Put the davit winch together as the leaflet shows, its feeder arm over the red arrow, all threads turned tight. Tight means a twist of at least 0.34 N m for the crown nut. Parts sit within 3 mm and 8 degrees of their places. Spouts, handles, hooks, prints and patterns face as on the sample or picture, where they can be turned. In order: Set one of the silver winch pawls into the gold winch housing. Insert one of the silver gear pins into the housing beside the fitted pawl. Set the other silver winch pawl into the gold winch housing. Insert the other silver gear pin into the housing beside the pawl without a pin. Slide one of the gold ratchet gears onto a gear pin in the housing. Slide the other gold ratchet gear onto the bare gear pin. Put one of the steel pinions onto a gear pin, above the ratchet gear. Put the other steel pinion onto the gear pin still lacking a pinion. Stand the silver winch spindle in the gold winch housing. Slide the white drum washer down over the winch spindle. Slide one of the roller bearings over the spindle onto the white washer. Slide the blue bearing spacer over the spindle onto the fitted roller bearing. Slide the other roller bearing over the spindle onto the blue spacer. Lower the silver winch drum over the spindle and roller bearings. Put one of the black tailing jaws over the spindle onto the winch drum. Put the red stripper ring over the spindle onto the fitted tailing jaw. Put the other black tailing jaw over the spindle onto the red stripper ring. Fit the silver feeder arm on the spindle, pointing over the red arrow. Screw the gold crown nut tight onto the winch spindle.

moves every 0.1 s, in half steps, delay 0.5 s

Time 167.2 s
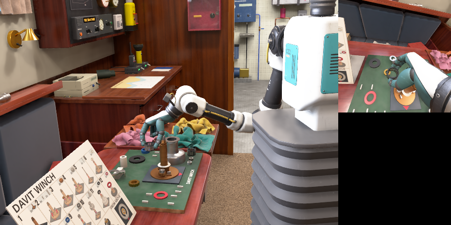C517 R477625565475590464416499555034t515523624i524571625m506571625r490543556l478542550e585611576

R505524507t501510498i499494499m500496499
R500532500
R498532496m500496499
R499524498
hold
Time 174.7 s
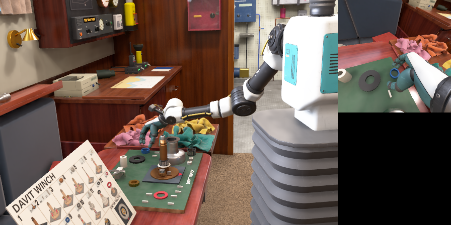C517 R463657638466591478445500584051t515514624i523580626m506580625r490540566l479539559e562596590

hold
hold
hold
R503494497
R506494498
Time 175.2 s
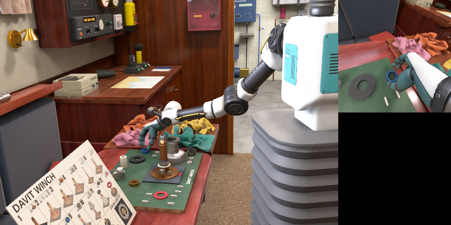C517 R462660641465591478447500585051t515514624i523580626m506580625r490540566l479539559e559596589

hold
hold
hold
hold
hold
hold
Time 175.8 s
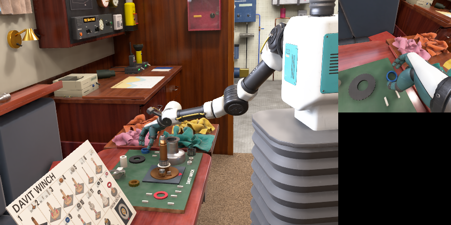C517 R463660641465591478447500585051t515514624i523580626m506580625r490540566l479539559e559596589

R503500497
R503506497
R502516495
R502522495
R503520497
R504510498
R504502498502500499500
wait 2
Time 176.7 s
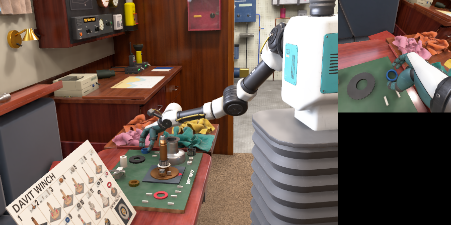C517 R463664641465591478447500585051t515514624i523580626m506580625r490540566l479539559e557596587

Rt500506500i500494500m500494500
Rt500512500i500488500m500488500
Rt500512500i500488500
Rt500504500i500494500m500488500
Rt501498500i500499500m500493499
Ri500500499m500492498
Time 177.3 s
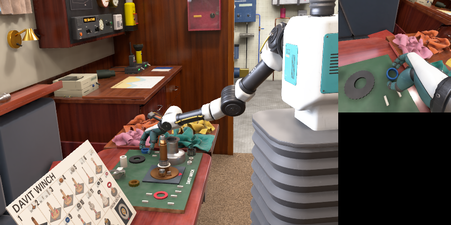C517 R463665641466591479447499585051t515514624i523580626m506580625r490540566l479539559e556596586

R502502490t501506499i500495499m500495498
Rt501514497i499492498m500492497r500500498l500501498
Rt501519496i499489498m499488497r500500497l501500497
Ri498488497m499487496l501501497
Rr500500497l501501497
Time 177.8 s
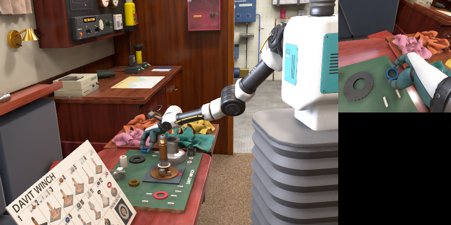C517 R463665642465592479447499585038t515520625i524571626m507575627r490540566l479539559e556596586

Rt504515497i498486497r500500497
Rm500491498l500500498
Rm500492498r500500497l500500498
hold
Rr500501497l500501498
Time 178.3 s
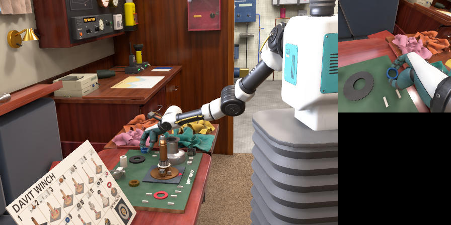C517 R463665642465592480447499585033t513524624i524571626m506572625r490540563l479540556e556596586

R503496492
R503488492
R504474490r499501499l500501499
R505458487t502517496m500495500
R512444476
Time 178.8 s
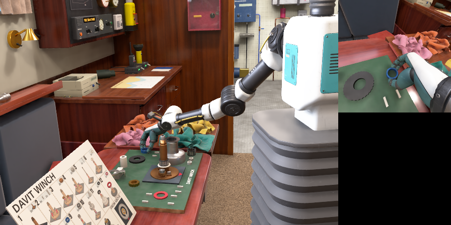C517 R463665642465592480447499585033t515524624i524571626m506572625r490540558l479540553e556596586

R519432457m500496499r500501499
R525422440
R527418430498500501500
R529418423
R533422417
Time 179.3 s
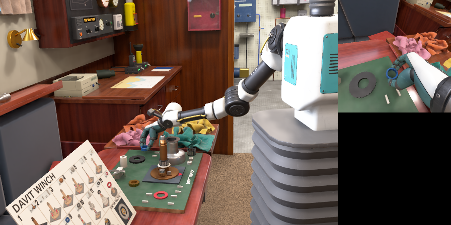C517 R464659639466592479447500585032t515523625i524570626m506570625r490542557l478542551e563597589

R534426414
R532430411
R533434408
R534438406
R536442405
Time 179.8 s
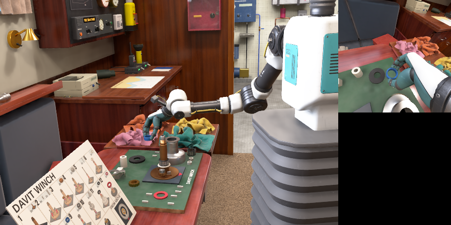C517 R471640622465591479447499585032t515523625i524570626m506570625r490542556l478542551e581597597

R535446403
R534458406497500499500
R530472412
R524486427
R516500450
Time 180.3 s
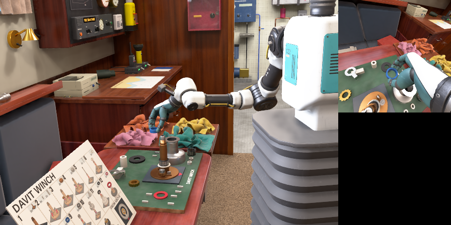C517 R479624600465591479447499585032t515523625i524570626m506570625r490542556l478542551e589597597

R509516470
R504530488t501518495m500496499
R500534496
R499530498
R501520497
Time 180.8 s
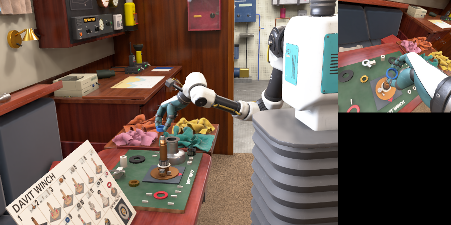C517 R486618581465591478448500585032t515523625i524570626m506570625r490542556l478542551e589610579

hold
hold
hold
R499498498
hold
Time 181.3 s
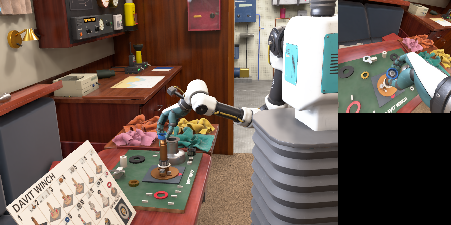C517 R487626580465591478447501585032t514523624i524570626m506570625r490542556l478542551e592612574

R497500497
hold
hold
hold
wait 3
R499498498502500499500t503517496i498486496m500497499
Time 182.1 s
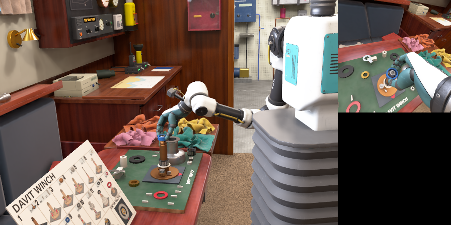C517 R487626579465591478447501585032t514523624i524570626m506570625r490542556l478542551e592612573

R498500501503500497500
hold
R499500498
R499504498502500499500
R501506497
R499508498
R501510497
R499512498
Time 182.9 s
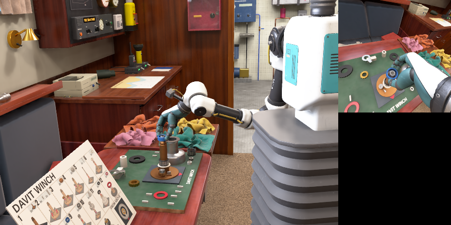C517 R486627580467592479447501585032t515523624i524570626m506570625r490542556l478542551e591613573

R499510498
R499510498
R501512497
R501516497
R501520497
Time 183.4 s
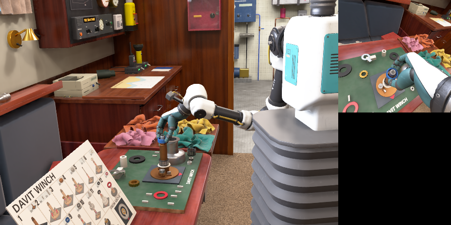C517 R486630580467592479447500585032t515523624i524570626m506570625r490542556l478542551e592613571

R499528498
R499538498
R499542498
R499542498
R499536498
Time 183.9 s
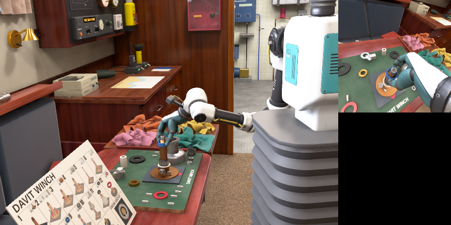C517 R486634580467592480447500585032t515523624i524570626m506570625r490542556l478542551e593614570

R501530497
R501520497
R499512498
R499506498
hold
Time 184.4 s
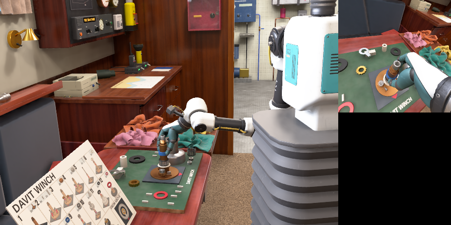C517 R486644580467592479447500585032t515523624i524570626m506570625r490542556l478542551e595615567

hold
R499498498500498500500t501509498i499493498m500498500
R499498498500496500500t499500500i500499500m500499500
Rt500498500i500502500m500502500
R499498498500498500500t500496500i500504500m500505500
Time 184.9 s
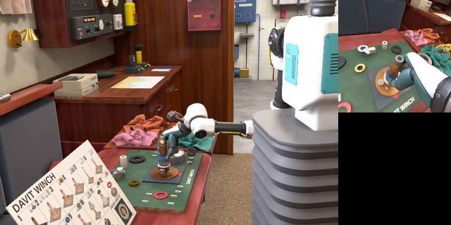C517 R486648580467592479447500585032t515523624i524570626m506570625r490542556l478542551e596615566

Rt500491500i500510500m500510500r500499502l500499501
R502496499r500497503l500500503
R505490502500502500500t500495500r500498506l500499504
R510480504500504500500t501499500i500501500r500499504
R519462509r500500503l501498505
R526448515r500500502l501498503
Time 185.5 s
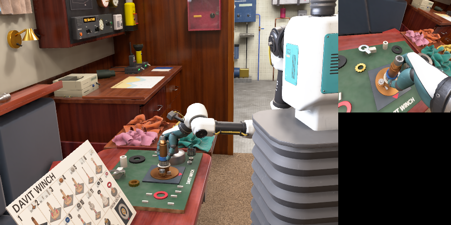C517 R486648580467592479446500584042t514518624i524575626m506575625r490542556l478542551e596615566

R529444518r500500502l501499503
R527448519r500500502
R524464516r500500502
R521476519501502497500r500500502l500500501
R525488533502504495500
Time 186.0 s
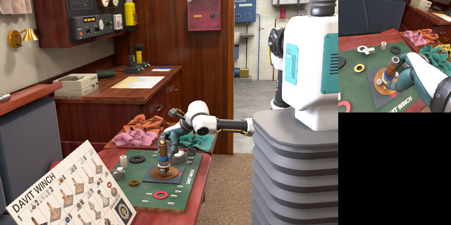C517 R490641582467592479447500585052t515513624i524580626m506580625r490540563l479539558e599612572

R532490552506508493500
R539496568508512488500
R543502577508514484500
R541514583509518481500
R538524580510520478500
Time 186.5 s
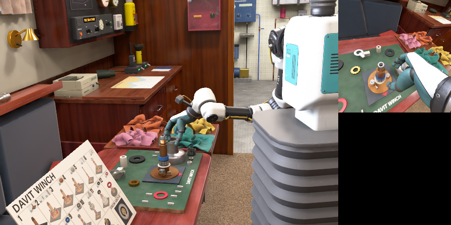C517 R496634587468592480448501585052t515513624i524580626m506580625r490540565l479539559e604603589

R532536578510522478500
R529546575510522476500
R525558570510520476500
R521564561508518477500
R516564550506516482500
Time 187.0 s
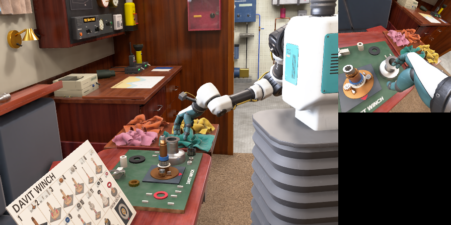C517 R506636606477597489458500591052t515513624i524580626m506580625r490540566l479539560e605577613

R512556538505512487500
R507542523
R505528511501502497500
R501512502
hold
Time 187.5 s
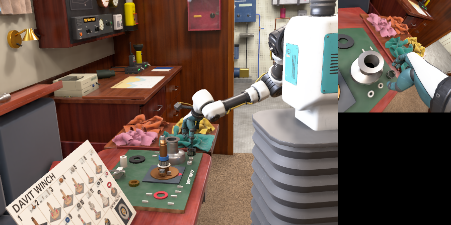C517 R514649624495600498475501597052t515513624i524580626m506580625r490540566l479539560e602589604

hold
hold
hold
hold
hold
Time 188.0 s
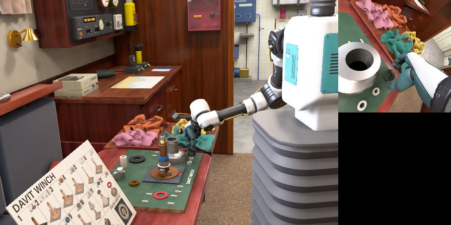C517 R515658629500600500479500598052t515513624i524580626m506580625r490540566l479539560e601595600

R502502499
R502508499
R502518499
R501524497
R499520498502502499500
R499514498
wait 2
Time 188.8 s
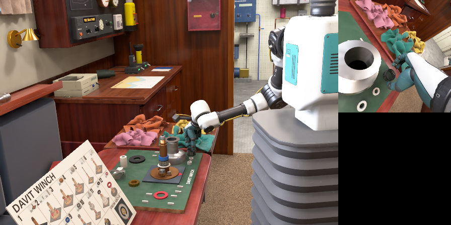C517 R516661629500600499479501598052t515513624i524580626m506580625r490540566l479539560e601596598

hold
R499498498
hold
Rt500512500i500488500m500488500
hold
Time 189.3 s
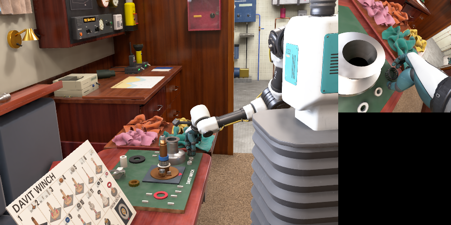C517 R516664629500600500480500598052t515513624i524580626m506580625r490540566l479539560e600599595

Rt500511500i500492500m500489500
Rt500499500i500497500m500499500
Rt500506499i499495499m500497499l500500499
Rt501513497i499492498m500494498r500500497l500500497
Rt501519495i499491497m500492497l501500497
Rr500500497
Rt502519496i498489498m500491497r500500497l501501498
Rt502518496l501501498
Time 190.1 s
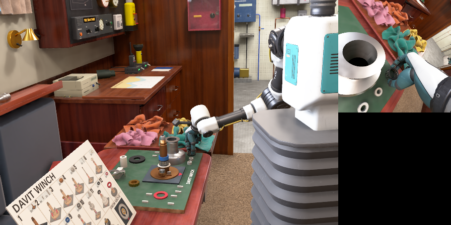C517 R516664629500600500480500598036t515520625i524571626m506571626r490540566l479539560e600599595

Rr500500497l500500498
Rm499491497r500500497l500500498
hold
R499494498r500501498l500501498
R499488498
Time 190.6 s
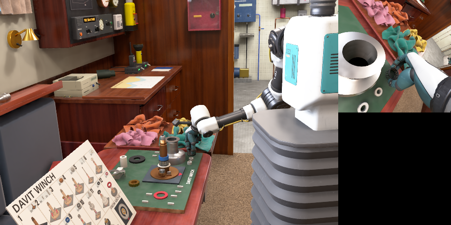C517 R516664629500600500480500598033t515522624i524570626m507570625r490540562l479540556e600599595

R501480497
R502476490500498500500r500501499l500501499
R506472482
R505460465500494500500
R503448449500492500500r499501499l500500499
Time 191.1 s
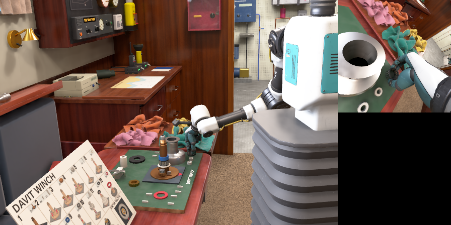C517 R516663629500600500480500598033t515521624i524569626m506570625r490540558l479541553e601598596

R496436432499486498500
R489428422499482498500
R481424417500478500500r500502499
R474426418500476500500
R466428419500474500500
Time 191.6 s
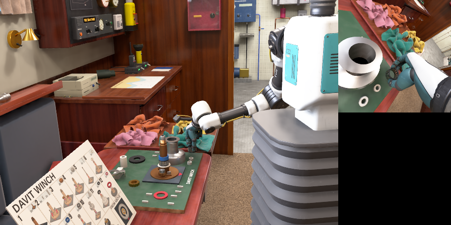C517 R517657624500600500477500597033t515521624i524569626m506570625r490541557l478542552e604595599

R461432421500474500500
R451436425500474500500
R444438428500474500500
R437442431500474500500
R430448436500476500500
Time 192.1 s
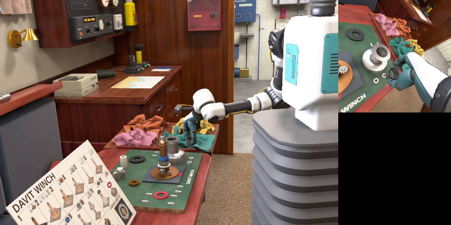C517 R513639606500600500461500592033t515521624i524569626m506570625r490543556l478541551e602600594

R427456444500478500500
R429464454500484500500
R446476469500490500500
R464488480500494500500
R483508490
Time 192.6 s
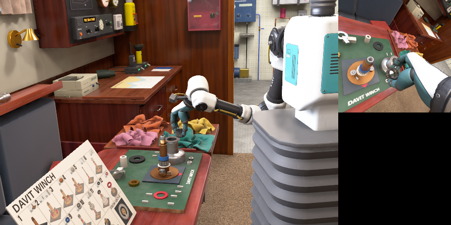C517 R500624588500600500441500581033t515521624i524569626m506570625r490543556l478541551e584613571

R494526496
R501532497
R503524497
R503512497
hold
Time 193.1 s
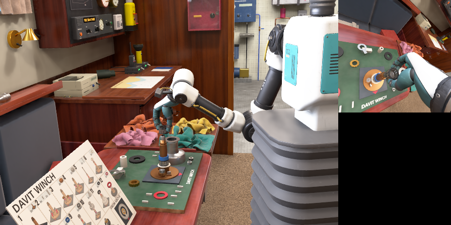C517 R485619579500600500433500574033t515521624i524569626m506570625r490543556l478541551e570614559

hold
hold
hold
hold
hold
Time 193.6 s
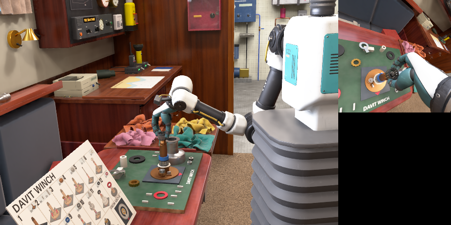C517 R486625579500600500433500574033t515521624i524569626m506570625r490543556l478541551e573615558

R502494499
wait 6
R501498497499500503500
R501500497498500505500
R501504497
R501508497
R501512497
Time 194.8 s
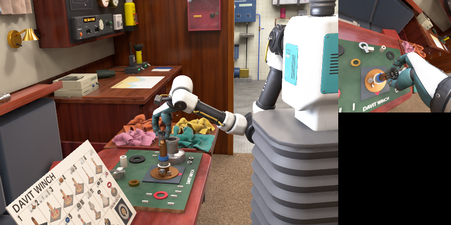C517 R486624580500600500433500574033t515521624i524569626m506570625r490543556l478541551e573615558

R501512497
R501512497
R501510497
R501510497
R501512497
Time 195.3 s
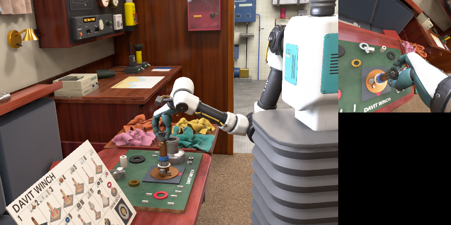C517 R486627579498600499433499574033t515521624i524569626m506570625r490543556l478541551e575615559

R501516497
R502520499
R502528499
R500536500
R499538498
